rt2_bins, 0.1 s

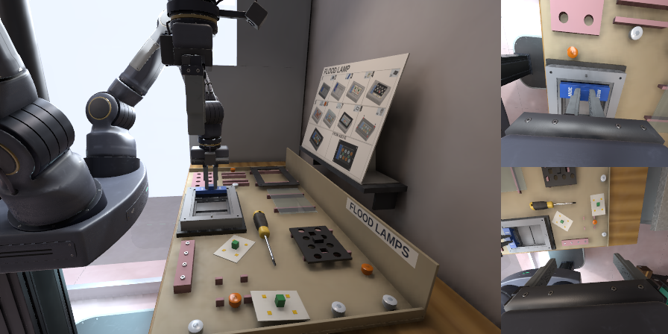R 351 -275 316, 0 0 -100, 0 -100 0, 110. L 366 82 71, 0 0 -100, 100 0 0, 15. Base. Camera 369 -672 365, 15 94 -30, 99 -15 2

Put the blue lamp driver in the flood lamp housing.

0 128 128 128 128 128 128 0 128 128 126 128 128 128 231 128 128 128
